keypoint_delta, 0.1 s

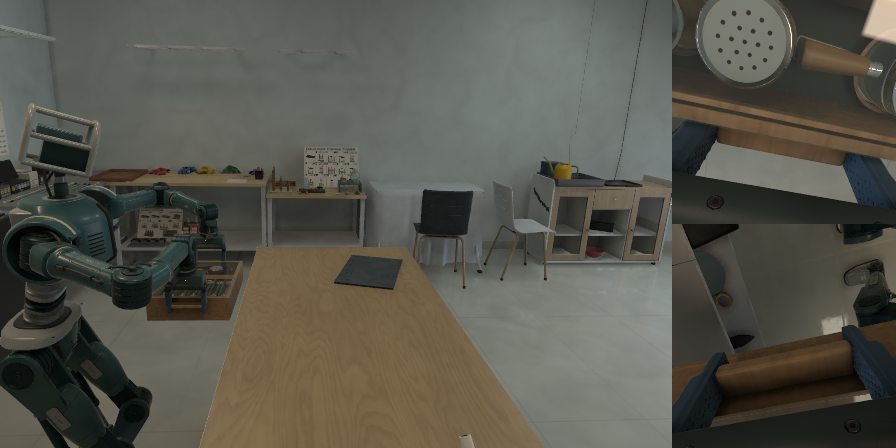R -439 635 1360, -1 100 4, -100 -1 -7, 90. L -463 631 1730, 0 100 -4, -100 0 -7, 90. Base. Camera 1577, 1 25 97, 100 -2 0

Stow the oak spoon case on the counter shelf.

R499521499486500500516500500 L500521500515500501485500499
